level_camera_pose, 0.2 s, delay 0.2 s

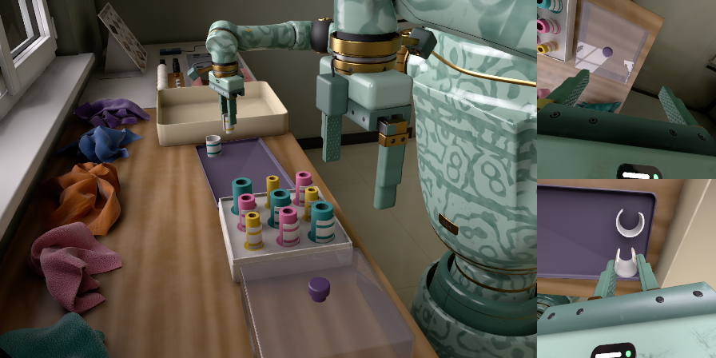R -119 447 1198, 0 100 1, -54 -1 84, 31. L 93 243 469, 0 100 0, 34 0 -94, 110. Base. Camera 552, -1 47 88, 100 2 0
R470612549500600501446499584031 L523561367500600500534500406110 B500500500

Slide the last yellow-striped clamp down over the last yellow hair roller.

R477598532500600501452499587026
